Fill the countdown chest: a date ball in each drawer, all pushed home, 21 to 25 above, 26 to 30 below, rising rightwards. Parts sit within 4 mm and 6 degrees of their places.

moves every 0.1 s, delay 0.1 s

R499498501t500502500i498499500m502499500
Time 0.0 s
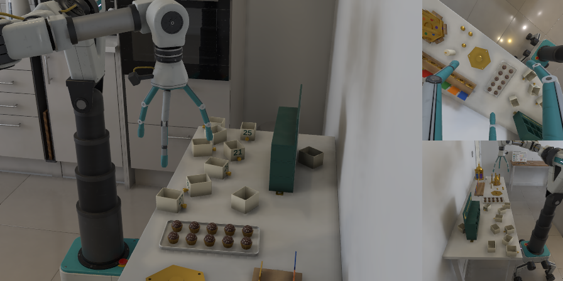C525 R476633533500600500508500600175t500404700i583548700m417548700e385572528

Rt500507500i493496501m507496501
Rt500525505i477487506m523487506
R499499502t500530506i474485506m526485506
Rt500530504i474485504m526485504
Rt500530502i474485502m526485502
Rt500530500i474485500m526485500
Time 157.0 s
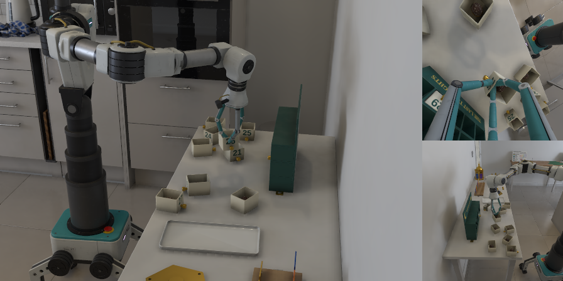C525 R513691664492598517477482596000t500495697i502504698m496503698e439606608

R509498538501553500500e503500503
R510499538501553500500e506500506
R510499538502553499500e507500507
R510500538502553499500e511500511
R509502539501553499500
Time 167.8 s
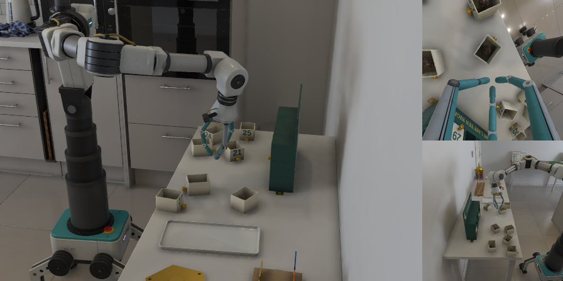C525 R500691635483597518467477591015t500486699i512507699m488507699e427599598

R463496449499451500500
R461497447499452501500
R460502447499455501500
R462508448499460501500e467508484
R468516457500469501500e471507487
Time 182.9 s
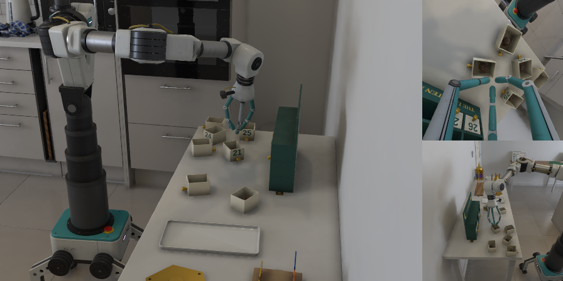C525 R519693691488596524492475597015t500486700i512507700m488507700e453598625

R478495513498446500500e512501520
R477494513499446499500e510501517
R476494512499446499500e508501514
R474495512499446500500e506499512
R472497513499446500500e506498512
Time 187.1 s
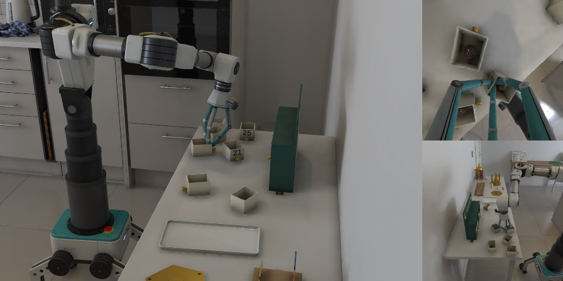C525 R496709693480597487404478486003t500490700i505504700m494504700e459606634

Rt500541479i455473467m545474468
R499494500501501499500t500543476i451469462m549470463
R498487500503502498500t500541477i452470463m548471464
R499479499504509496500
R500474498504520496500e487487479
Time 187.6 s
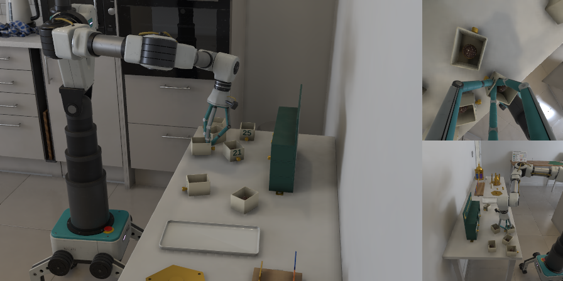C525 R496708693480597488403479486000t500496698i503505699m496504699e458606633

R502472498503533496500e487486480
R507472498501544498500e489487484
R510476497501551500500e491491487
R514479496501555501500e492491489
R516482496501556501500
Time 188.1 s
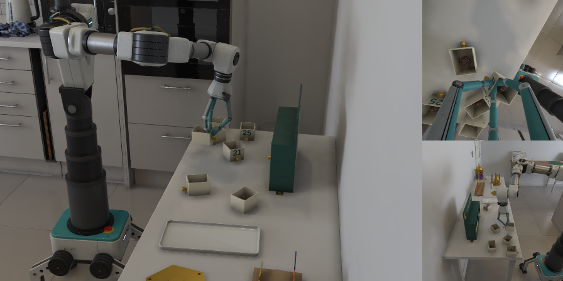C525 R498697693482598500406483531000t500496697i503505699m496505699e453601625

R516484496500556501500
R515486496501556501500
R515487496501556501500e489494486
R515488496501556500500e488491486
R515489497501556500500e490489490
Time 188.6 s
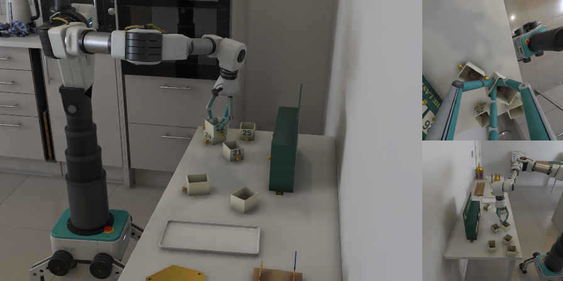C525 R505691692487598515458481589000t500496697i503505699m496505699e449598620

R515488498501557500500
R514489498501557500500
R514489498501557500500
R515488498500556499500e494488496
R515488498500556499500e497487500
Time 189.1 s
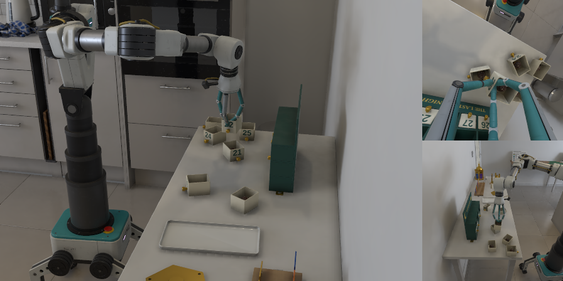C525 R513687691502598520536480591000t500496697i503505699m496505699e445593616

R516488498500557499500e500486504
R518488498501557499500e503488507
R521489498501557498500
R522491498502555497500
R524493497503553496500
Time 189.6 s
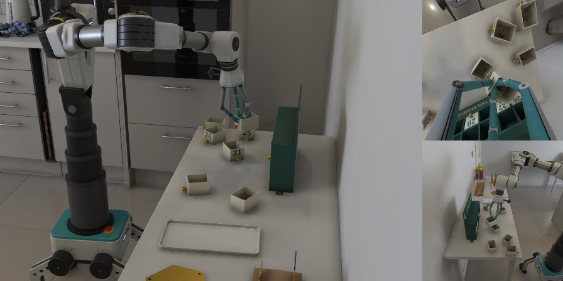C525 R521683689517598512591480537000t500496697i503505699m496505699e446588618

R525495496503544495500e509499512
R526497495502530495500e509500512
R521498496502516496500
R513498498501507497500
hold
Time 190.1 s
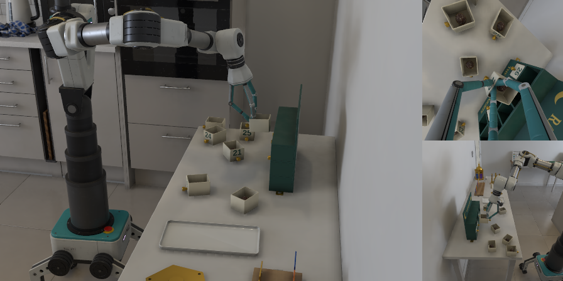C525 R532681686527596503595474482000t500496697i503505699m496505699e449587623

hold
hold
hold
R499498499506500502500
R498498497511499505500
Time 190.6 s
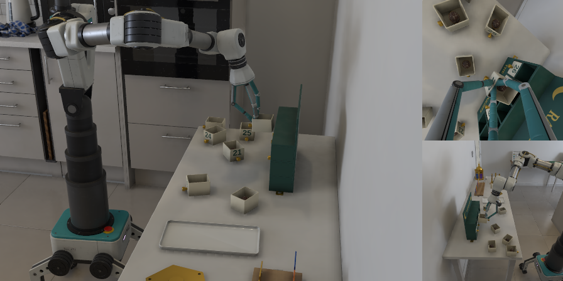C525 R534681686528596503594473480000t500496697i503505699m496505699e449587623

R498497496513499506500
R498498497511499505500
R499498500505499502500
R500499503498500499500
R502503506490504493500
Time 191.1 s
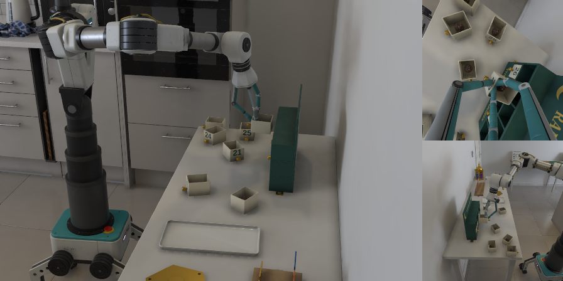C525 R534681686522596517596482478000t500496697i503505699m496505699e447590618

R504506510485507488500
R505505510487507488500
R504503507492505492500e508497512
R503504505e505500507
R501506505e504502505
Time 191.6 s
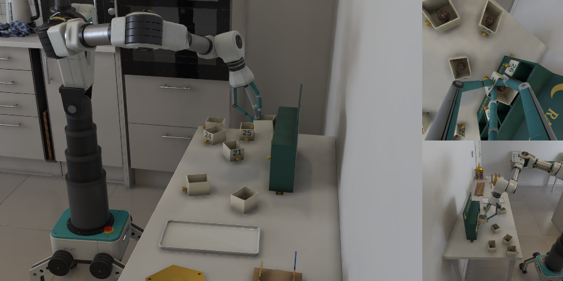C525 R536683687534594500591467475000t500496697i503505699m496505699e450588623

R501504505
R503501503500499501500
R506496498502498507500
R510491494503496512500
R514490491503492511500
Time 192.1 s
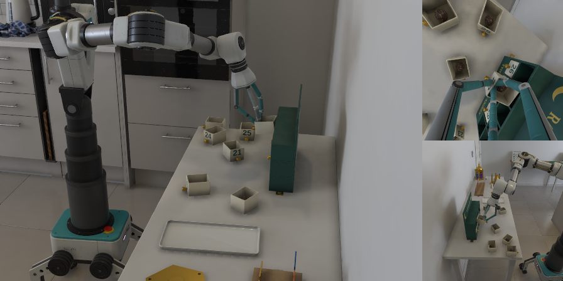C525 R538684687531595501592470475000t500496697i502505699m496504699e452588626

R515492490502489507500
R511495492
hold
R502498499500498500500
hold
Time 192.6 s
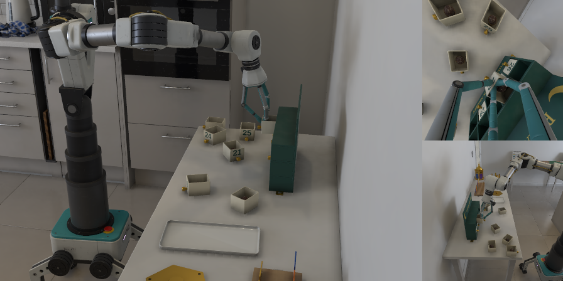C525 R542682684522597506597479485000t500496697i503505699m496505699e453589628

hold
hold
R510498498
R519497496500500501500
R519498497
hold
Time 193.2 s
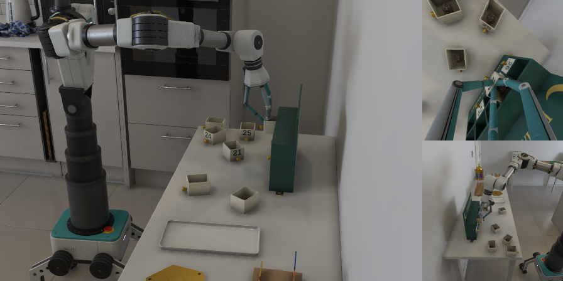C525 R545682684522597506597479485000t500496697i503505699m496505699e454590629

hold
hold
hold
Rt500509496i481485489m518487490
Rt500484502i505499501m496500501
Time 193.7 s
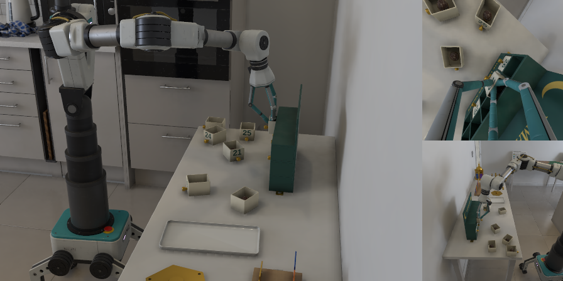C525 R548682683521597506597480485000t500496697i502505699m496505699e455591631

Rt500485501
Rt500486500
Rt500485500i502501500
Rt500492501i503502500m497502501
Rt500498501i504502500m496502501
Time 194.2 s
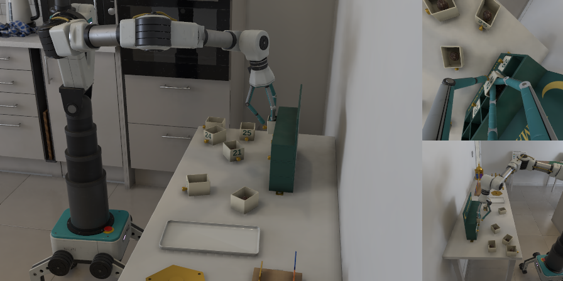C525 R548682683521597506597480485013t500475698i506504699m494504699e455591631

Ri505502501m495502502
Rt500502500i506502502m494501502
Ri506501503
Ri507501503m494499501
hold
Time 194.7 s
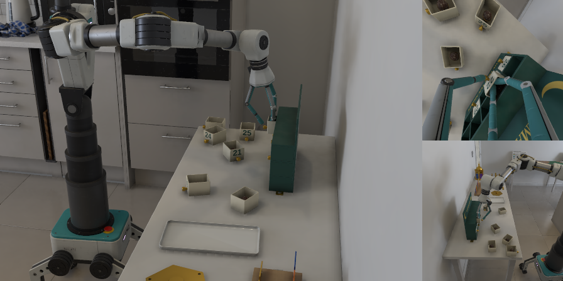C525 R548681683522597506597480485017t500473699i507505699m493505700e455591631

hold
R500493501e500496502
R500487501
R499481501498501499500
R497480501495502497500i495499498m504501499
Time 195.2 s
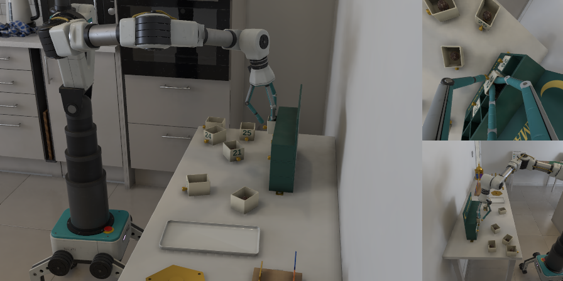C525 R548680683521597506597480485020t500474699i511505701m489504700e455590632

R491486503493503493500i494498498
R486492504492503490500t500502500m504500499
R482499504492503487500t500503500i499500500
R481504504493502485500t500503500
R484510504494501482500t500502500e490501484
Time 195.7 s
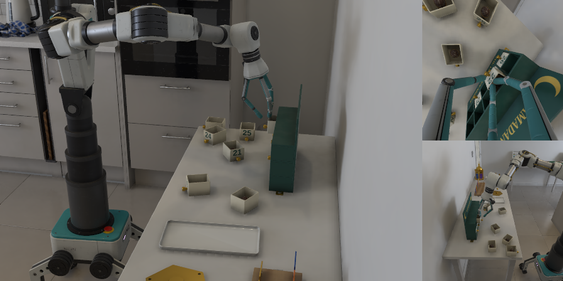C525 R545675683531595497594469484015t500475699i507504700m492505699e453584629

R489515503495501481500e492506485
R495517503496500481500
R501517502497500482500
R509512501498499487500
R516507499499499492500
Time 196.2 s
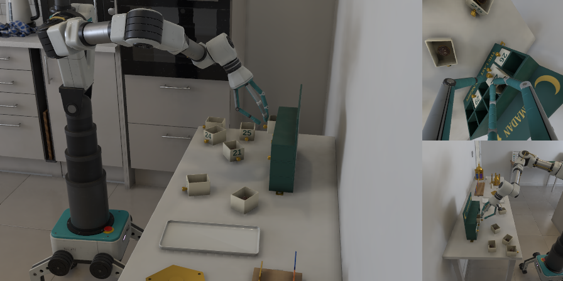C525 R543680683554583489582445486014t500477699i507505700m492505699e450587624

R521501498
R521499497
R515498498
R507499500
R497499501
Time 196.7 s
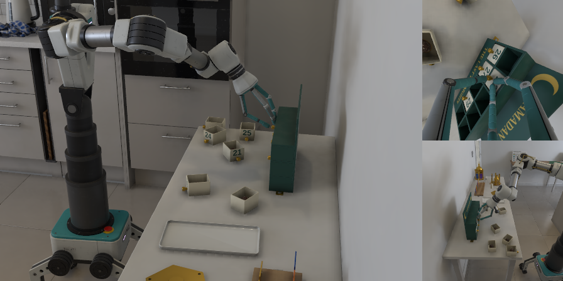C525 R551682682560579489578439487013t500477699i507504700m492504699e452591625

R492499502i502503500m500503501e498498498
R492499502i502504500m500504501
R494498502i501501500m500501500
Ri500499500m500499500
Ri499498500
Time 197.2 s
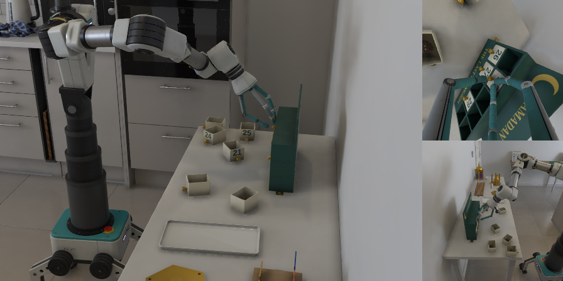C525 R550682682560579489578439487015t500477699i508506699m493506700e451591625

hold
hold
R488499505t500505500i505503500m495502500
R476499510500500502500i505503500
R461500522502501504500t500505500e497496497
R450501535503501507500t500501500i501500500m499500499e501493504
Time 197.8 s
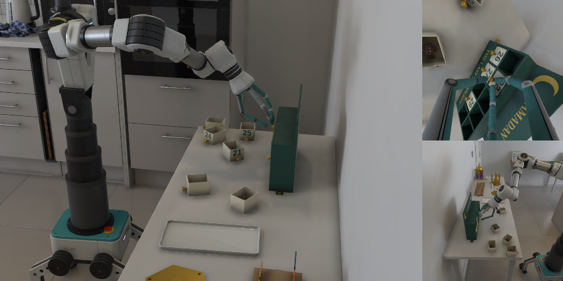C525 R547682683560579490578439487017t500481699i511506699m489506700e451590624

R446503549504501509500t500504499i493496498m507496498e506492511
R445504557505501511500t500502500i500500501m500501500e511492520
R447505561505501513500t500504499i496498499m504498499
R448505562506501514500t500501501i504502501m496502501
R448506563506501514500
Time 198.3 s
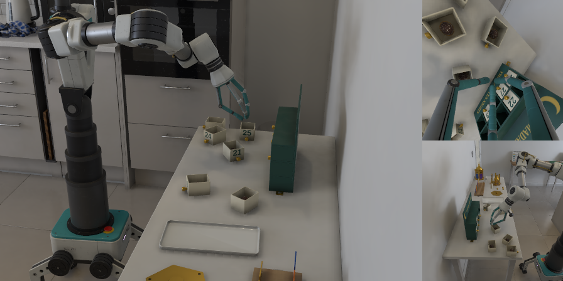C525 R525684702549587494585450482011t500486699i510506699m490506699e453587629

R448506563506501514500e516501531
R448507563506501513500i501501500e516502534
R449508562506501513500e515503533
R453515556506501511500e514510532
R460522548505501509500
